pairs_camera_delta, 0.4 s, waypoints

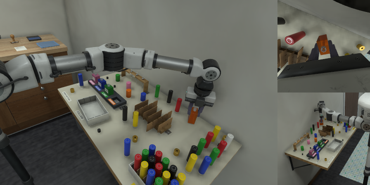R 251 91 718, -4 77 63, 95 22 -21, 30. Base. Camera 521, 7 -82 -56

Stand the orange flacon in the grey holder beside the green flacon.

position x=-31 y=-67 z=-32 rotation rx=+0.5 ry=-5.8 rz=-4.1 grip=-30 | base forward=+0 left=+0 turn_left=+0.0
